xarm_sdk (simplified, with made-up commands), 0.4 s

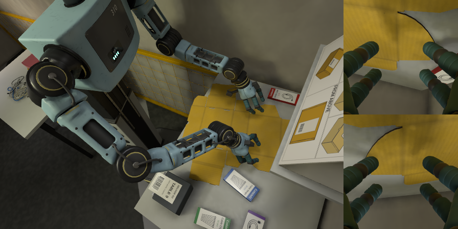R 568 -101 59, 53 15 -84, 0 99 17, 47, tips 19 -32 131, 19 32 131, -19 32 131, -19 -31 131. L 569 122 58, 53 -15 -84, 0 98 -18, 48, tips 19 32 132, 19 -32 131, -19 -32 131, -19 32 131. Base. Camera 515 -429 854, -34 46 -82, 93 29 -22
right.set_servo_cartesian([568.0, -100.7, 58.9, 168.4, 31.3, 173.9])
right.set_gripper_position(361)
right.move_thumb(18.6, -31.9, 131.0)
right.move_index(18.6, 31.8, 130.7)
right.move_middle(-18.6, 31.8, 130.7)
right.move_ring(-18.6, -31.3, 130.7)
left.set_servo_cartesian([568.6, 121.6, 58.3, -168.1, 31.3, -173.9])
left.set_gripper_position(363)
left.move_thumb(18.6, 32.0, 131.7)
left.move_index(18.6, -31.9, 131.3)
left.move_middle(-18.6, -31.9, 131.3)
left.move_ring(-18.6, 31.8, 131.2)
base.move(0.0, 0.0, 0.0)

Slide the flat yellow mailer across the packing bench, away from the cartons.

right.set_servo_cartesian([568.2, -100.9, 37.0, 168.3, 31.7, 173.4])
right.move_thumb(18.6, -31.6, 130.4)
right.move_index(18.6, 32.3, 130.7)
right.move_middle(-18.6, 32.3, 130.7)
right.move_ring(-18.6, -31.7, 130.7)
left.set_servo_cartesian([568.5, 121.5, 36.3, -168.6, 31.8, -174.1])
left.set_gripper_position(368)
left.move_thumb(18.6, 32.2, 131.7)
left.move_index(18.6, -32.4, 131.4)
left.move_middle(-18.6, -32.4, 131.4)
left.move_ring(-18.6, 32.5, 131.3)
